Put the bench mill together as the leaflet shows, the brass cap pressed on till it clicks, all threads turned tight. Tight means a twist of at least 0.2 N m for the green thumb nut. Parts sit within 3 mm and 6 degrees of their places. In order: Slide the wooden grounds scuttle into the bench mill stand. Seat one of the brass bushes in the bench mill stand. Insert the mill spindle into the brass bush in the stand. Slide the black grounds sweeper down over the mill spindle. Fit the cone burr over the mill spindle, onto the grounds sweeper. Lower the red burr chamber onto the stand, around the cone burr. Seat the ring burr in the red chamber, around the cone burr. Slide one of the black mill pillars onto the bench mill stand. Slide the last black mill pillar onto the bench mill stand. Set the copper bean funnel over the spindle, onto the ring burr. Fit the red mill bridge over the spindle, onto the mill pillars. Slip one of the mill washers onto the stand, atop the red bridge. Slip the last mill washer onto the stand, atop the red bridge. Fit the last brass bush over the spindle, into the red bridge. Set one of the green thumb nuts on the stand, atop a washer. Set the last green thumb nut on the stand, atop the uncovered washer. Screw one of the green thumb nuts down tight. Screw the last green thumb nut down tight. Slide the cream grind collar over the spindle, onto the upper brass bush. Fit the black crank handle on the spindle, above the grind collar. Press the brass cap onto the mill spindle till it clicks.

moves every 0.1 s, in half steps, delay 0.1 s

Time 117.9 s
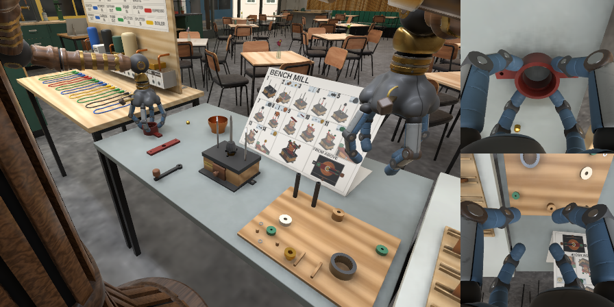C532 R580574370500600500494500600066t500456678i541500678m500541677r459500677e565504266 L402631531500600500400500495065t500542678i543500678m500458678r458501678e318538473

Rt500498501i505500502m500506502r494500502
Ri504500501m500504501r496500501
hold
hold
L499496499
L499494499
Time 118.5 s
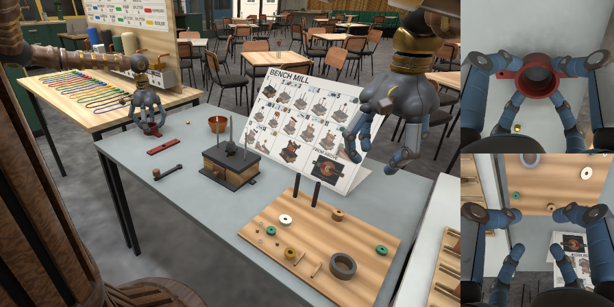C532 R580574370500600500494500600072t500454679i546500679m500546679r455500679e565504266 L402631531500600500400500495065t500542678i543500678m500458678r458500678e318538473

hold
hold
hold
L499474499
L502450496
L515428487
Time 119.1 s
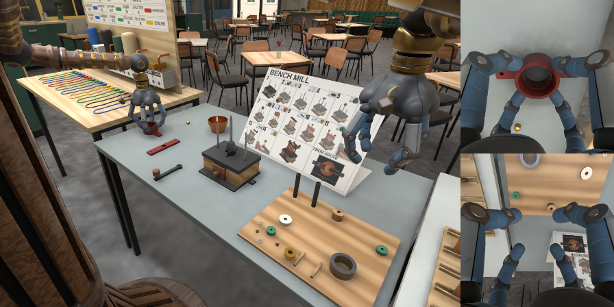C532 R580574370500600500494500600072t500454679i546500679m500546679r454500679e565504266 L402627532500600500400500495065t500542678i543500678m500458678r458500678e317536474

L531416475
L548424460i463502482m502539481e510482523
L562440450e521492527
L571452442e534502529
L574456439e541506531
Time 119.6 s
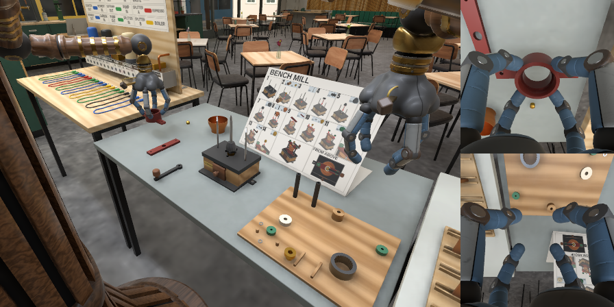C532 R580574370500600500494500600072t500454679i546500679m500546679r454500679e565504266 L414608522500600501400500495065t500543678i543500678m500458678r458500678e320533479

L575456440e546508531
L574456442e552510531
L573458440i462500481m500538481e556508533
L573458440e560506534
L573456440e564500539
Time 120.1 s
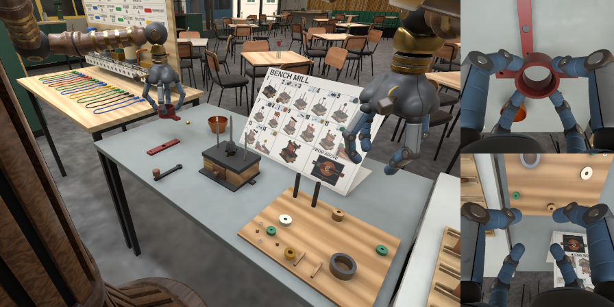C532 R580574370500600500494500600072t500454679i546500679m500546679r454500679e565503266 L435597506500600500400500495065t500543678i543500678m500458678r458500678e334535487

L573456440e568472555
L573458440e572460559
L573458443e576448561
L573456440e584460551
L573456440e590458546
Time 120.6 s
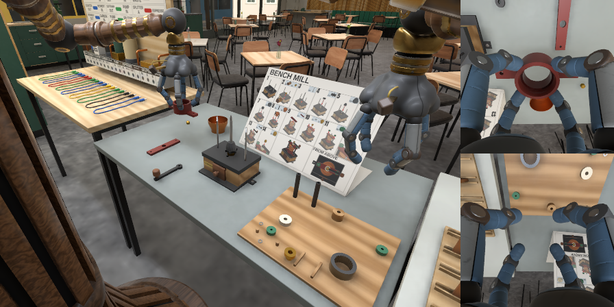C532 R580574370500600500494500600072t500454679i546500679m500546679r454500679e565503266 L455586490499600501400499495065t500543678i543500678m500458678r458500678e355525502

L573458440e594452542
L573456443e596464532
L571456442e599476521
L571456442e602452524
L573456443e601448520
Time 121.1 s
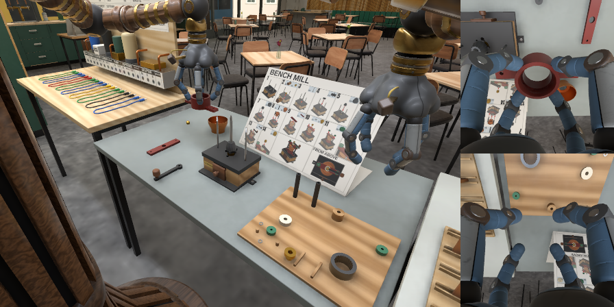C532 R580574370500600500494500600072t500454679i546500679m500546679r454500679e565503266 L476574473499600500400499495065t500543678i543500678m500458678r458500678e382513511

L571456442e602468506
L571456442e601480496
L570460443e598484490
L570478443e593492484
L564498448e585500478
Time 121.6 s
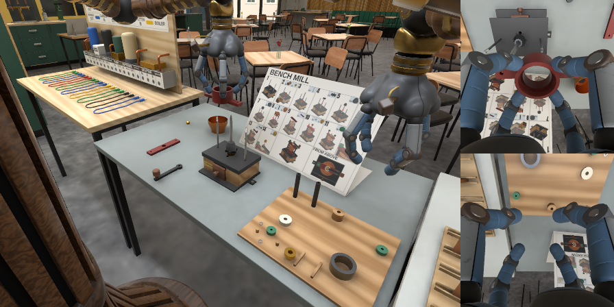C532 R580574370500600500494500600072t500454679i546500679m500546679r454500679e565503266 L496564457499600500400499495065t500543678i543500678m500458678r458500678e411507509

L542522465e551514482
L515538484e515522489
L499528496e499516496
Le497504500
L496498501
